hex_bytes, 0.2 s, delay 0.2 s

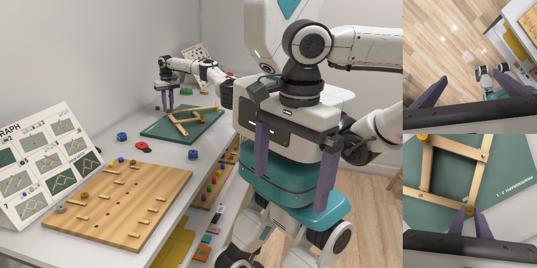R -189 595 1574, 0 100 0, -89 0 -46, 25. L 155 335 477, 0 100 0, -57 0 82, 128. Base. Camera 1442, -1 43 90, 100 2 0

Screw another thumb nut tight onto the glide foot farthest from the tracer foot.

8008008007FF7FCC65FFF800800800800800800000800800800
